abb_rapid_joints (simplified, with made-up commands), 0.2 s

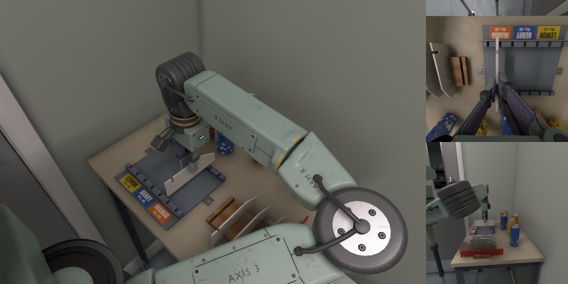R joints 34 106 -72 125 -66 95 -91, 533 191 103, 0 -1 -100, -9 100 -1, 3. Torso joints 576. Base. Camera 290 -186 645, 44 53 -72, 76 -65 -1
MoveAbsJ [34.4,106.5,-72.2,125.0,-66.2,95.0,-90.8], v10, fine, tool0;
g_MoveTo 3.1;
Set_torso [576.3];
Set_base [0.0,0.0,0.0];

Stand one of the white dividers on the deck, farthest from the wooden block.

MoveAbsJ [25.3,108.2,-74.9,120.5,-66.8,93.3,-86.7], v300, fine, tool0;
g_MoveTo 0.0;
Set_base [-0.1,-0.1,0.0];
